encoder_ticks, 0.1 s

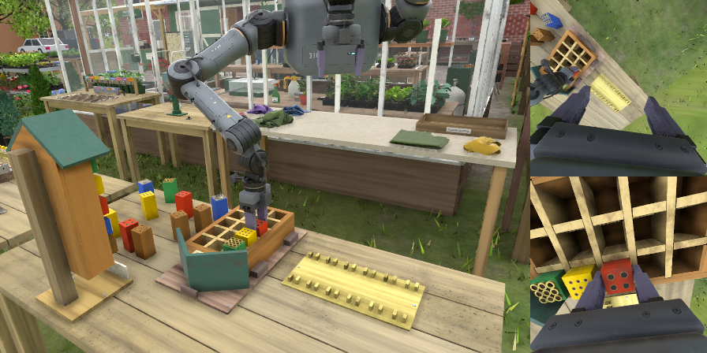R joints 59 50 -92 92 -63 -20 72, 422 -300 108, 0 0 -100, -81 58 0, 48. L joints 143 4 -110 117 -50 40 -152, 318 -40 527, 0 0 -100, 0 100 0, 94. Torso joints 734. Base. Camera 1383 -300 657, -93 3 -38, 5 100 -5
2714,2619,999,3092,1331,1817,2872,48,3680,2097,802,3380,1482,2508,323,94,734,0,0,2048

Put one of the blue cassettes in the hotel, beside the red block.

2730,2634,1010,3124,1301,1820,2893,58,3680,2096,802,3379,1482,2508,323,94,735,0,0,2048
